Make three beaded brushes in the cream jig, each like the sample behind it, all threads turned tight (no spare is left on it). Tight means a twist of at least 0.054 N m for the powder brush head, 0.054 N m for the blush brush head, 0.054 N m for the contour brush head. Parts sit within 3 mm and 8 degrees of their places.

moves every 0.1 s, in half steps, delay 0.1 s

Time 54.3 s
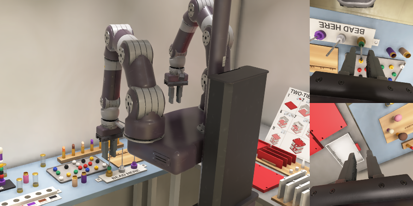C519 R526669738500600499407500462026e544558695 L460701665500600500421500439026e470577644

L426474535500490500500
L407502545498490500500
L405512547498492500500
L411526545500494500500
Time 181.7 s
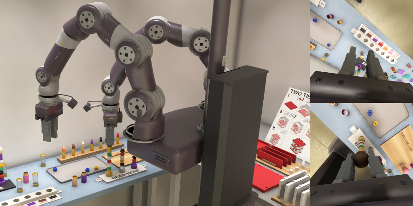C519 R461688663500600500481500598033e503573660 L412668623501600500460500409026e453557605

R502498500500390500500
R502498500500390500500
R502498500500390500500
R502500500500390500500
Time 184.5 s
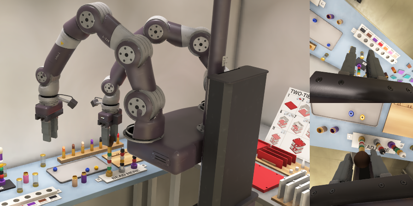C519 R461688663500600500544500590042e502573660 L412668623501600500460500409026e453557605

R502498500500528500500
R504500500500582500500
R504500500500606500496
R504500500500610500500
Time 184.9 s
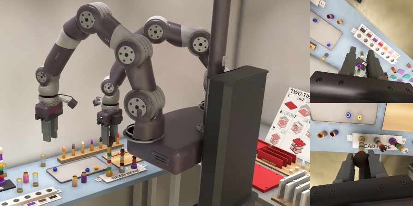C519 R461688663500600500568500573033e502573660 L412668623501600500460500409026e453557605

R502500500500610500500
R502500500500610500500
R504500500500612500500
R504500500500612500500
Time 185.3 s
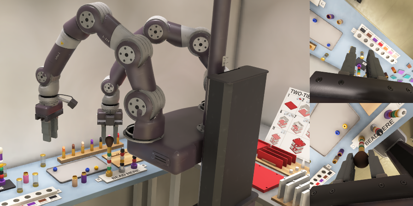C519 R461688663500600500600500501033e502573660 L412668623501600500460500409026e453557605

R504500500500612500500
R504500500500610500500
R502500500500610500500
R502500500498612500500
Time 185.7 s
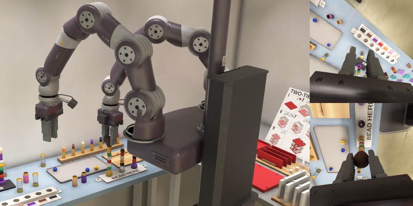C519 R461688663499600500569501427033e502573660 L412668623501600500460500409026e453557605

R502500500498610500500
R504498500500610500500
R504498498500610500500
R502500498498610500500
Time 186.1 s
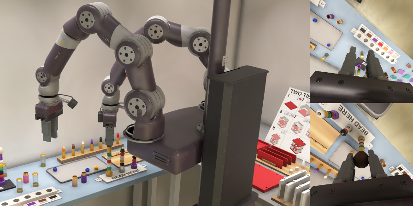C519 R462688663500600501494501400033e502573660 L412668623501600500460500409026e453557605

R502500500498610500500
R502498500500610500500
R502498500500612500500
R502498500500612502500
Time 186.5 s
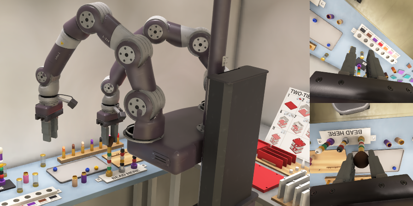C519 R461688663501600500423501436033e502573660 L412668623501600500460500409026e453557605

R502498500500612502500e506504500 Le500498500
R502498500500612500500
R502498500500610500500
R502498500500610500500
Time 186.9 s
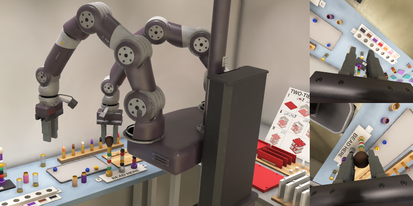C519 R461688663500600500401500513033e503574660 L413668623501600500460500409026e453557605

R504498500500610502500
R504498500500604502500
R504498500500566500500
hold
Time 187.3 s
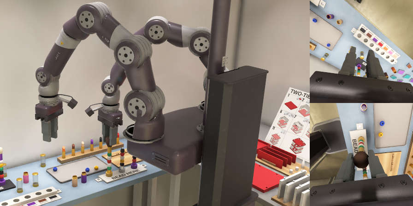C519 R461688663500600500437500578033e503574660 L412668623501600500460500409026e453557605

R502498500500504500500
hold
hold
R502498500500458500510
R502498500500418500509
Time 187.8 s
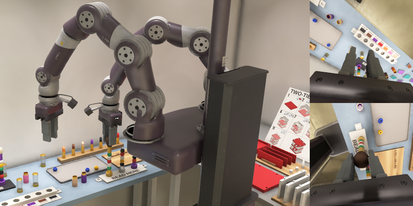C519 R461688663500600500440500580033e503574660 L412668623501600500460500409026e453557605

R502498498500402500500
R504500500500400500500
R504500500500398500500
R502498500500400500500
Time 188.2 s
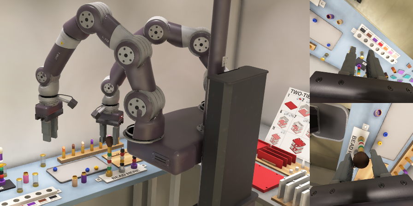C519 R461688663500600500404500527042e502574660 L412668623501600500460500409026e453557605

R502498500500400500500
R502498500500400500500
R504498500500402500500
R504498500500400500500
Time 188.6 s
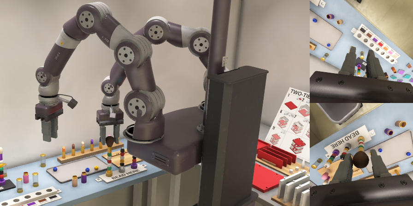C519 R461688663500600500411500455042e502574660 L412668623501600500460500409026e453557605

R502498500500400500500
R502498500500404500500
R502498500500430500500
R504498500500464500489
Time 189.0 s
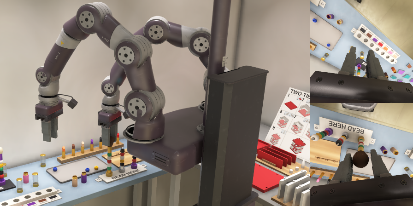C519 R461688663500600500463500407042e502574660 L412668623501600500460500409026e453557605

R504498500500516500500
R502498500500558500500
R502498500500578500496
R502500500500582500500
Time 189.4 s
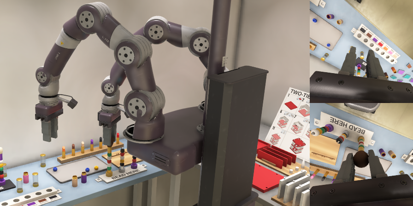C519 R461688663500600500459500409033e502573660 L412668623501600500460500409026e453557605

R504500500500582500500
R504498500500574500500
R502498500500548500500
hold
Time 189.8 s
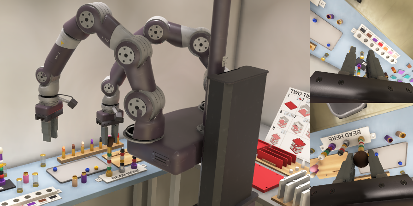C519 R461688663500600500416500446033e502574660 L412668623501600500460500409026e453557605

hold
hold
R502498500500500502510
R504498500500500502509
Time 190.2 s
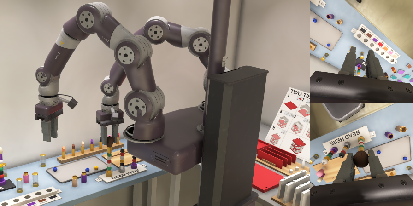C519 R461688663501600500412501453033e502574660 L412668623501600500460500409026e453557605

R504500500
hold
R502490500
R502476500
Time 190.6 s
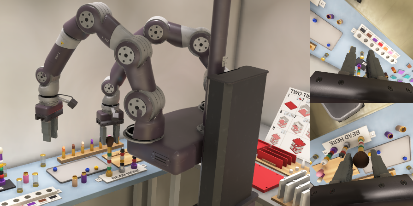C519 R461688663500600500412500453042e502574660 L412668623501600500460500409026e453557605

R508456508500496500500
R520436520500494500500
R535442542500498500495
R551474565500504500500
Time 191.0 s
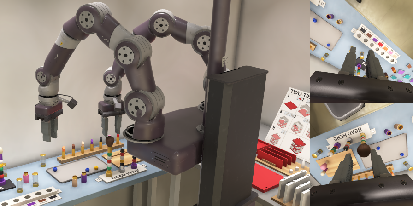C519 R463678666499600500413499451042e507567661 L412668623501600500460500409026e453557605

R559502581500508500500
R561518585500510498500
R563526585500512498500
R565528585500514500500
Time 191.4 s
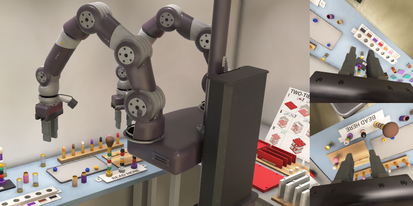C519 R475679683500600499410499456037e514564669 L412668623501600500460500409026e453557605

R563526585502514500500
R563526583502516498500
R559536579502514498500
R555550575502510500500
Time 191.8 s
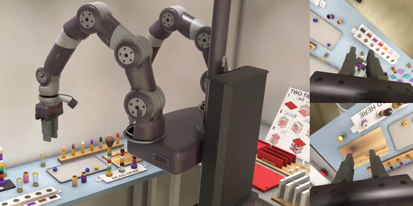C519 R488685700500600499406499466037e518566681 L413668623501600500460500409026e453557605

R543568557502502500500
R526582534502494500500
R512578516502490500500
R506558504502492500500
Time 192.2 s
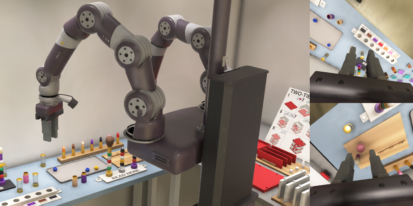C519 R495700711500600499406499466037e517576692 L413668623500600500460500409026e453557605

R504532500502494500500
R502512498
hold
hold
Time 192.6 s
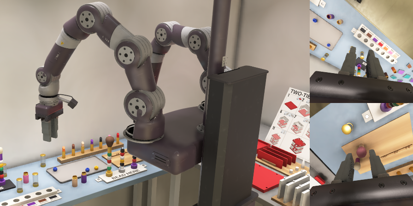C519 R495706711500600500407500463037e515583695 L413668623500600500460500409026e453556605

hold
R502510502
R502520502
R500528502
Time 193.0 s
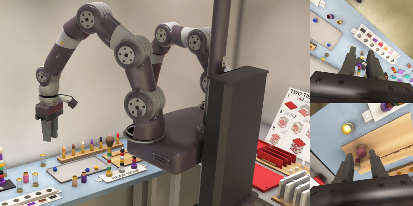C519 R495707711500600500407500463037e515583695 L413668623501600500460500409026e453557605

R500530500
R502528500502500500500
R502522498
R502512498e502516498 Le498498500
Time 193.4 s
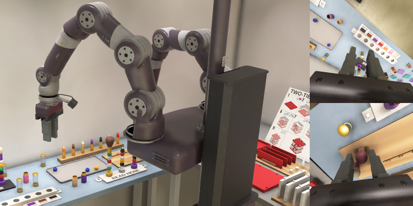C519 R495714711500600500407500463037e513589697 L412668623500600500460500409026e453557605

hold
R502500500
R502500500500500500484
hold
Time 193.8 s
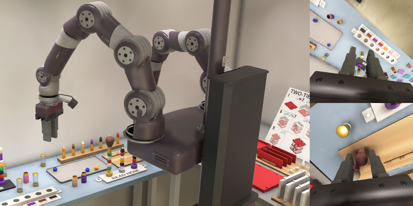C519 R495715711500600500407500463037e513591697 L413668623500600500460500409026e453556605

hold
hold
R502494498
R502480498500500500494
R502460498
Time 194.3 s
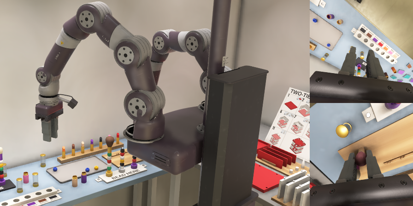C519 R495715711500600500407500463025e513591696 L412668623501600500460500409026e453556605

R502430498
R502404498
R504390498
R502384498
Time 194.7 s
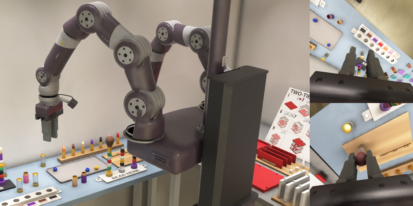C519 R495701711500600501407500463025e517579693 L412668623501600500460500409026e453556605

R500386494498496500500
R496392488498490498500
R488416476500478498500
R480444464500466500500
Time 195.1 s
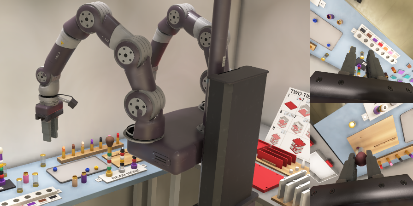C519 R495677710499600501409500459025e526562684 L413668623501600500460500409026e453556605

R477470460498462500500
R475484460498460500500
R475494460500460500500
R477498458500460500500
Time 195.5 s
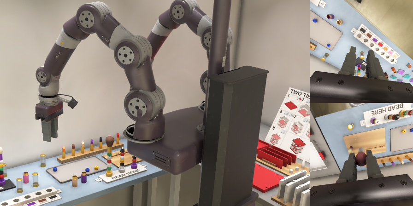C519 R490669702500600500422500437025e527558677 L412668623501600500460500409026e453556605

R479498458498460500500
R479498458498460500500
R477498460500462500500
R477498460500462502500
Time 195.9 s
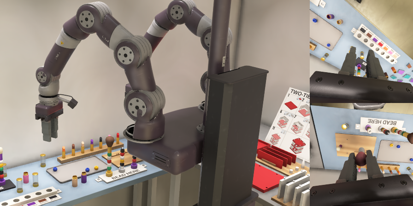C519 R484669693500600500444500417025e524558673 L412668623500600500460500409026e453556605

R477498458498462502500
R479498458498462500500
R479500460500460500500
R479500460500460500500
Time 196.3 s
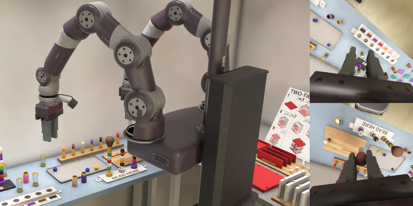C519 R479669685500600500470500405025e521558669 L412668623500600500460500409026e453556605

R477502458500460500500
R477510460498462502500
R482538468498470502500
R490564478500480500500
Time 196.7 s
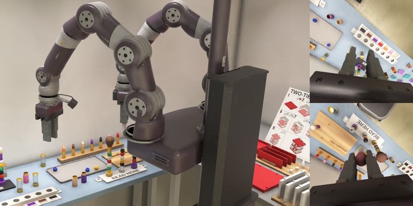C519 R473670676500600501499501400025e518559665 L412668623500600500460500409026e453556605

R496564488500490500500
R500548496
R502524500
hold
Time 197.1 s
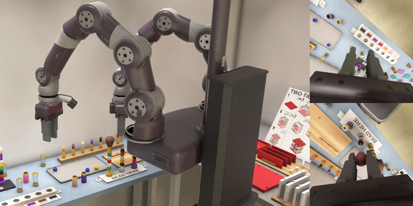C519 R472683673501600500509500400025e510567665 L412668623501600500460500409026e453556605

R504498500
hold
hold
R504502502
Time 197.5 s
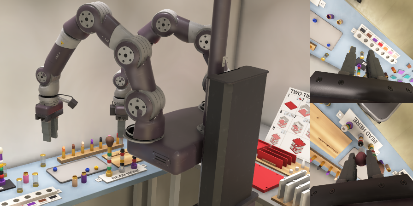C519 R472684673500600500509500400025e510568665 L412668623501600500460500409026e453556605

R506506502
R508506502
R508506500
R508508500
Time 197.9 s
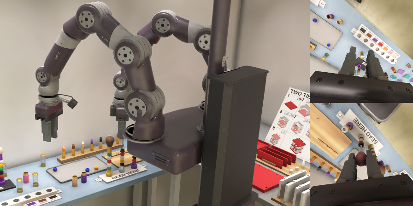C519 R472685673500600500509500400025e510568666 L412668623501600500460500409026e453556605

R508508500
R506508502
R504508502
R504508500
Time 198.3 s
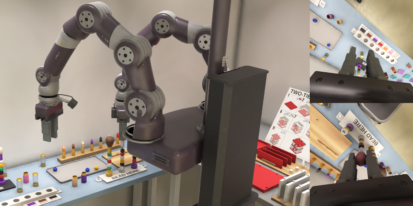C519 R473687673500600500509500400025e509569666 L412668623501600500460500409026e453556605

R504508500
R502508500
R500506500500508502500
R502502500500544502500
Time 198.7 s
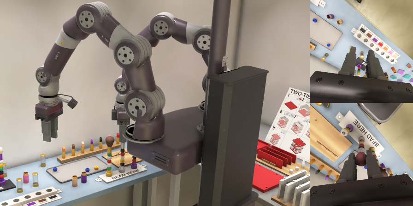C519 R474689673500600500509500400025e508571666 L412668623501600500460500409026e453556605

R504498500500496500500
hold
hold
hold
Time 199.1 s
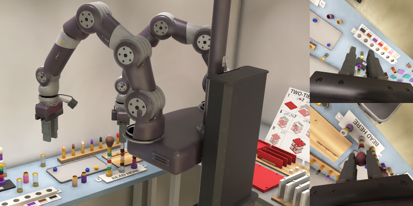C519 R473689673500600500508500400025e508571666 L412668623501600500460500409026e453556605

hold
hold
R502498500500544500500
R502498500500588500500
R502498500500606500500
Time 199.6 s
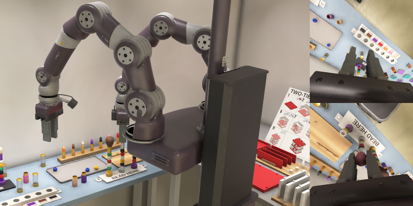C519 R474689673500600500496500400025e508571666 L412668623501600500460500409026e453556605

R502500500500606500500
R502500500498606502500
R502498500500608502500
R502498500500608502500
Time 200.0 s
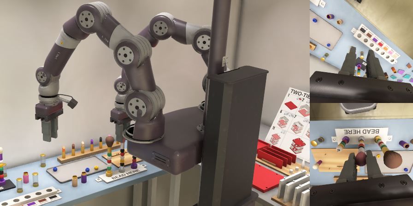C519 R473689673501600500427500432025e508571666 L412668623501600500460500409026e453556605

R502498498500608502500
R502498498500608502500
R502498500498608502500
R502498500498608502500
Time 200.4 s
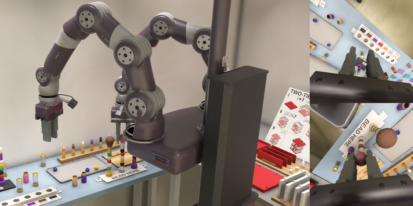C519 R474689673500600500400500505025e508571666 L412668623501600500460500409026e453556605

R502498500500608502500
R502498500502606502500
R502498500500600502500
R502498500500564500500
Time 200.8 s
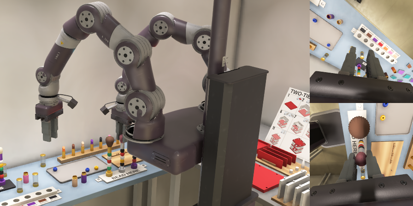C519 R474689673499600500434500575025e508571666 L412668623501600500460500409026e453556605

R502498500500524500500
hold
hold
R502500500500456500510
